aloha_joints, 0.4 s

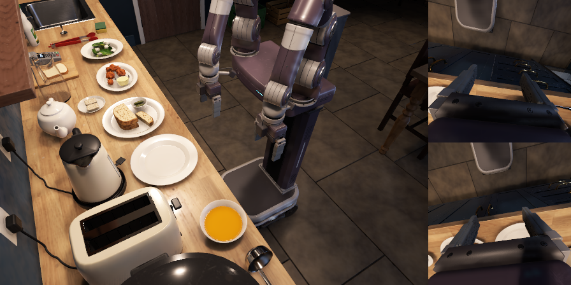R joints -35 13 28 102 0 37 35, 349 18 1046, 0 0 -100, 0 100 0, 94. L joints 27 3 20 132 0 25 -27, 283 303 1049, 0 0 -100, 0 100 0, 94. Torso joints 792. Camera 748 788 1762, -33 -60 -73, -88 48 0
[0.471, 0.061, 0.352, 2.299, 0.001, 0.430, -0.471, 1.00, -0.620, 0.224, 0.495, 1.787, -0.001, 0.638, 0.619, 1.00, 0.792]

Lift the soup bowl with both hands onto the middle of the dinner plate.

[0.472, 0.045, 0.342, 2.301, 0.001, 0.454, -0.472, 1.00, -0.620, 0.212, 0.494, 1.781, -0.001, 0.657, 0.620, 1.00, 0.770]
